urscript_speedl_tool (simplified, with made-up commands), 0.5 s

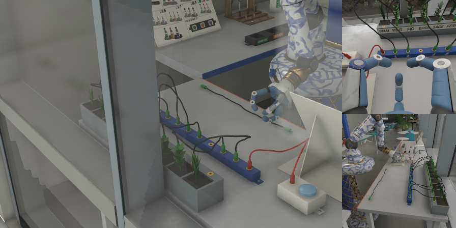R 254 871 1607, -70 48 -53, -28 50 82, 36, tips 0 -26 133, 22 13 132, -23 13 133. Base. Camera 1013, -2 47 88, 100 5 0

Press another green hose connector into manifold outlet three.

speedl(in_tool([-0.101, 0.106, -0.099, -0.93, -0.51, 1.07]), a=5)
rq_move(190)
set_thumb([0.000, 0.000, 0.000])
set_index([0.000, 0.000, 0.000])
set_middle([0.000, 0.000, 0.000])
set_base([0.000, 0.000, 0.000])
